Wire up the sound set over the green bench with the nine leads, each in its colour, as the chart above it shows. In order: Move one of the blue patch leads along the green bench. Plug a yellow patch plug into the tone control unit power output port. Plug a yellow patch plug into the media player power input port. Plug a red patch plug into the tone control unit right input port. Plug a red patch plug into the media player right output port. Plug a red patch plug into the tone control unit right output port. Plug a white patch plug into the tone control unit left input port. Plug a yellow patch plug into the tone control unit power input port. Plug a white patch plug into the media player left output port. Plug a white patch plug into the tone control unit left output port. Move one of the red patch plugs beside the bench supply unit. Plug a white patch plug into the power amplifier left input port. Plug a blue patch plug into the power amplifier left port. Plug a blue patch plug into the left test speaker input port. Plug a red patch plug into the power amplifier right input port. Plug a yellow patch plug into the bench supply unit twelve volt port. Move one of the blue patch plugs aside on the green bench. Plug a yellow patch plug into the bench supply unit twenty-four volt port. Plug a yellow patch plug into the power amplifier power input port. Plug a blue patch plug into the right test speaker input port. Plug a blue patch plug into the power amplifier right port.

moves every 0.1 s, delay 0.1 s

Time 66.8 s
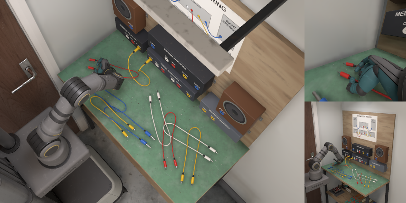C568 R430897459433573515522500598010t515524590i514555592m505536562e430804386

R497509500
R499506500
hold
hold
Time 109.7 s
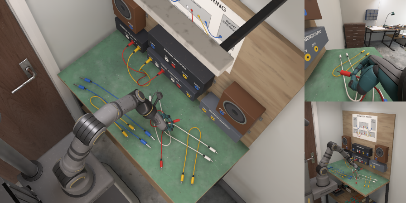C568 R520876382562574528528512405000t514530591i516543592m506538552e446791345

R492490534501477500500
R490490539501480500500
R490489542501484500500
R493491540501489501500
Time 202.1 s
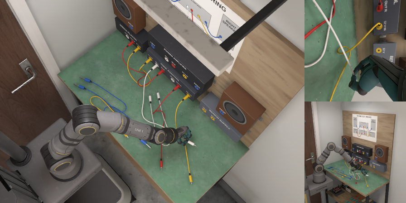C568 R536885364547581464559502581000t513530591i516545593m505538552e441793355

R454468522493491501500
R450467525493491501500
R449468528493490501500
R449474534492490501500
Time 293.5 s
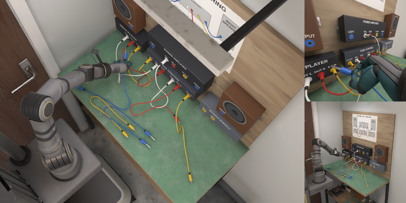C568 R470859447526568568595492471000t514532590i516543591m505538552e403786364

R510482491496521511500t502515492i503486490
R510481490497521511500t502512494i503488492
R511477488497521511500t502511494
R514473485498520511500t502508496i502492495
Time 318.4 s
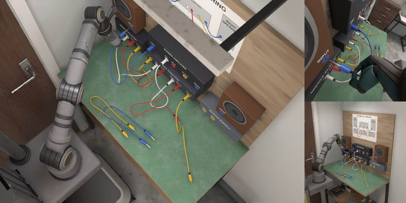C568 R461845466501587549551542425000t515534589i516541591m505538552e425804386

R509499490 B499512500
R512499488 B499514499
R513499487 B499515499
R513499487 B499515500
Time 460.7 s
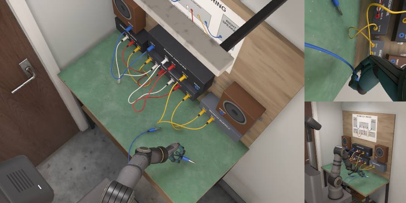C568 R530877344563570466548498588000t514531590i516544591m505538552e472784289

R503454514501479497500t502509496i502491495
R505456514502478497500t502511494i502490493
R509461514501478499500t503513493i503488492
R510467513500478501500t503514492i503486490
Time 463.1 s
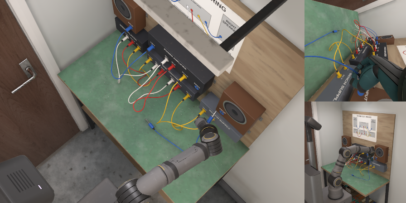C568 R553842366549583527439510579000t514535590i516541591m505538552e484788291

hold
Rm500500501
hold
hold
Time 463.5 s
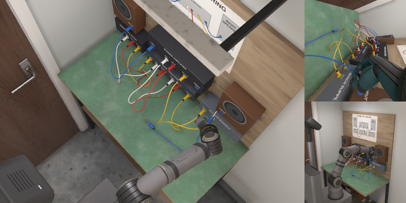C568 R553842367549583527439510579000t514535590i516541591m505538552e484788291

hold
hold
hold
hold
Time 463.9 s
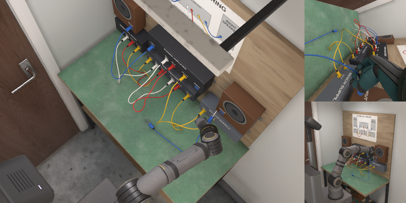C568 R553842366549583527439510579000t514535590i516541591m505538553e484788291

hold
hold
hold
hold
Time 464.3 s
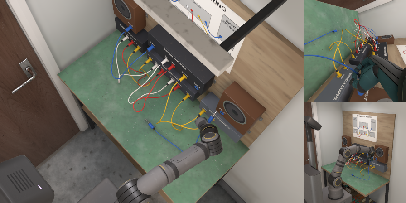C568 R553842366549583527439510579000t514535590i516541591m505538553e484788291

hold
R500502496500500501500
R499506492500500502500
R499511486500500503500
R498514483500500504500
R499518480499501504500
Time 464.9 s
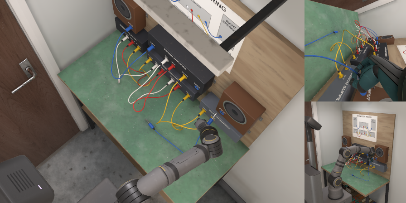C568 R553843365548583527439510579000t514535590i516541591m505538553e484788290

R500521479499501505500
R502524479499501505500
R505526482
R508527485499500503500t502509496i502491494
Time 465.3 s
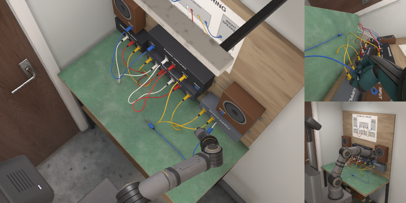C568 R552851357543586526439506579000t514535590i516541591m505538553e484788289

R511528489499500503500t502510494i502490492
R512529490t502508496i502492494
R513529492500501502500
R513529492500501502500
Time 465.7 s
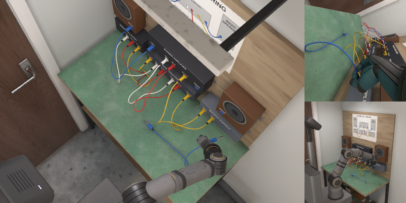C568 R556861353540588525439505579000t514535590i516541591m505538553e489790290

R514529492
R514528492500500502500
R513528492500500502500
R512528493499501502500
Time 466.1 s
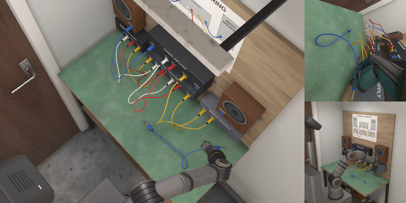C568 R560871350538589525440504580000t514535590i516541591m505538553e495794291

R511528493499501502500
R510528494500501502500
R508527493500500503500i502491494
R507527494500500503500t502510494i502489492
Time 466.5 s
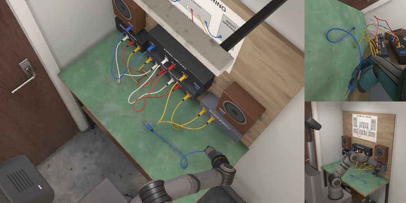C568 R564880348536590524440503580000t514535590i516541591m505538553e501799293

R506526494500501503500t503512493i503488491e513515505
R505524495500501503500t503514492i503487490
R503522496t503515490i503485488
R502519497t503514491i503486489
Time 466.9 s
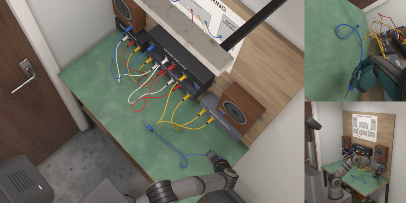C568 R566891345533591524440500580000t514535590i516541591m505538553e506805294

R501516498t503512493i503488491
R500513499t503514491i503486489
R500511500499500501500t503515490i503485488
R500508500t504517489i504484487
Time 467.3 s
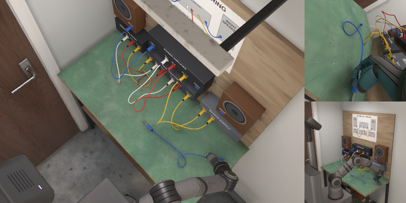C568 R567897345532592524440500580000t514535590i516541591m505538553e509808294

R500505500
hold
R500501500i504484486
hold
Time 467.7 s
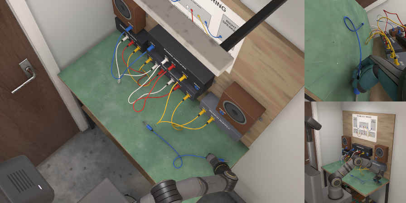C568 R567899345531592523440500580000t514535590i516541591m505538553e510809295

hold
hold
hold
hold
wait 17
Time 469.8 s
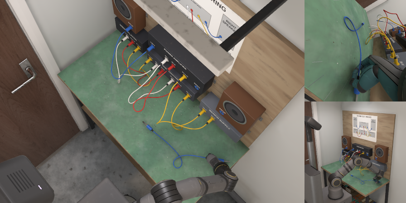C568 R567899345531592523440500580000t514535590i516541591m505538553e510809295

hold
hold
hold
hold
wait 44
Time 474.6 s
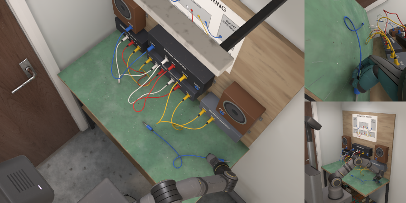C568 R567899345531592523440500580000t514535590i516541591m505538553e510809295

hold
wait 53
R498501498500499500500
R496501497500497500500
R493501494500495500500
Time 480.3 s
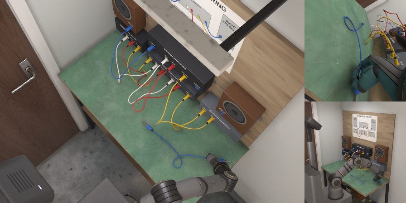C568 R567899345531592523440500580000t514535590i516541591m505538553e510809295

R490500492500494500500
R488500490500493500500
R488500490501493500500
R490500491500493500500
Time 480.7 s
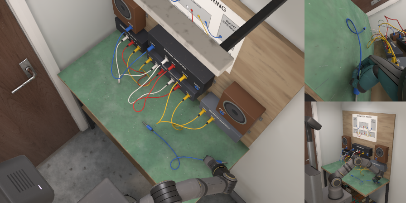C568 R563899342530592525435500576000t514535590i516541591m505538553e509808294

R493500494500495500500
R496500496
hold
hold
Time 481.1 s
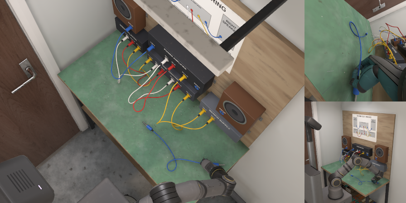C568 R561899340528592527430500572000t514535590i516541591m505538553e509807293

R500500500
hold
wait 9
R500499500
R500498500t503514491i503486489m500499501
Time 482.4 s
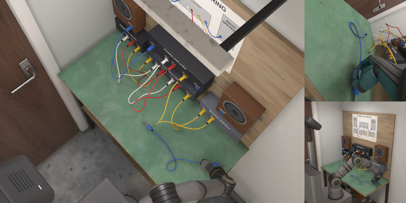C568 R560899340528592527430500572000t514535590i516541591m505538553e509807292

R500497500t502504496i501497495m500498505
R501496500t501500500i500502500m500499508
R501495500t501493501i499510501m500499505
R500495500t501497501i499505501
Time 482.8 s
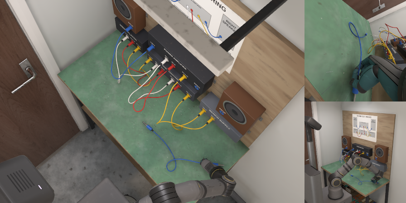C568 R560898340528592527430500572000t514535589i516544591m505536558e508806292

Rt501492501i499508500m500500502
Rt499489501i498510500
Rt499485501i498515500
Rt498482501i498517499m500500502
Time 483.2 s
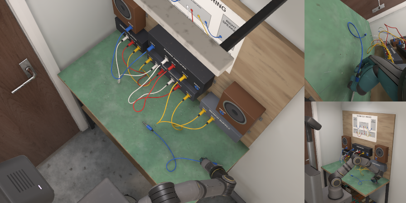C568 R560897340528592527430500572008t515525591i514555592m505536561e508806292

Rt499483505i499518506
Rt499484510i499518512
Rt500487511i500510511
hold
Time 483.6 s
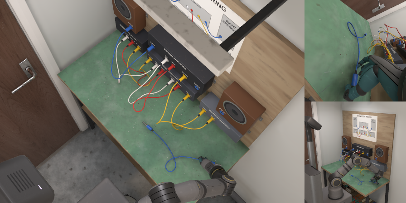C568 R560897340528592528430500572040t513505598i512578601m505536562e508806292

Rt500496503i501502502
Rt501497501i500502501
Rt501496500
Rt502496500
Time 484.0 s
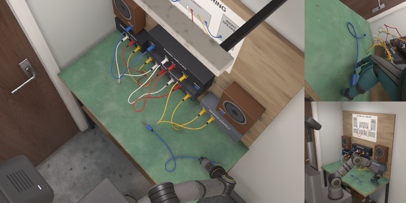C568 R560897340528592527430500572046t512500604i512580604m505536562e508805292

Rt502496500i500501500
R501502500
Rt502498500
hold
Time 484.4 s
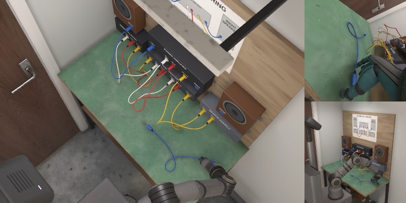C568 R560897340528592528430500572049t512497604i512581604m505536562e508806292

R501501500
R501495500501500499500i501500500
R500487500501500498500
R500478499502501497500t501500500
R499475499501504498500t500503498i500497496
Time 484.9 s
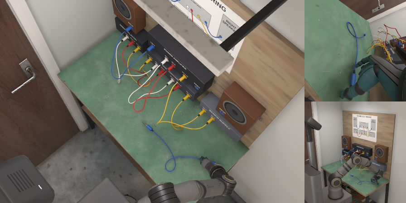C568 R560895340529591528430500572050t513496604i513581605m505536562e507805292

R500480500500510500500t499508493i499491489
R500488501499516503500t499513487i500488487
R501493501499520506500t500512489i501490491
R501495500499521507500t500511492i501490496
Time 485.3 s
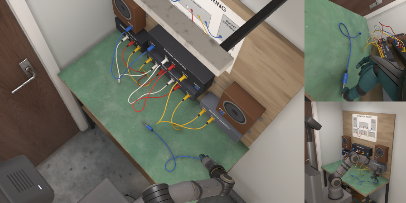C568 R560888340532591525438500578037t513504598i513571595m505536562e502799290

R501496500500522507500t501509497i501490499
R501497500500522506500t501512499i501489500
R501496500500522506500t500504500i500498499
R501496500500521506500t500507498i501494497m500500498
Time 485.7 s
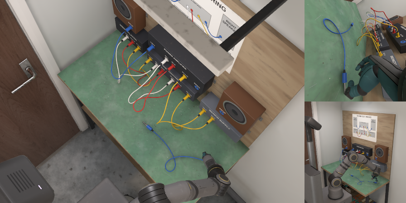C568 R560887339530594516461497592018t514517591i514559592m505536562e499797290

R501496500501521507500t500498500i500497500m500501500
R501497500501521506500t501500500i500497501
R501497499501522506500t501501501m500500501
R501497499501522506500t501503500e490494503
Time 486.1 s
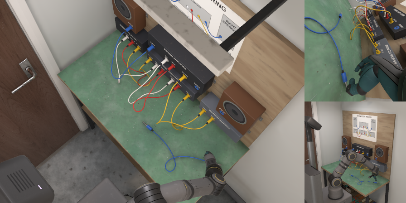C568 R561886339526596509487494599014t514520590i515555591m505537562e496794290

R502497499502522507500t500502499i501497499
R502498499503521507500t500508497i501491496m500500498
R502498499503521506500t500501500i500498500m499500500
R501498499503521506500i499503501m500500501
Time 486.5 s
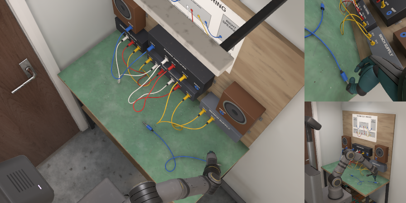C568 R561885339520598505514492599008t514524590i515552590m505537562e493792290

R501498499503521506500m500500501
R502498498503522506500t500499501
R502498498504522506500
R501498498504521506500
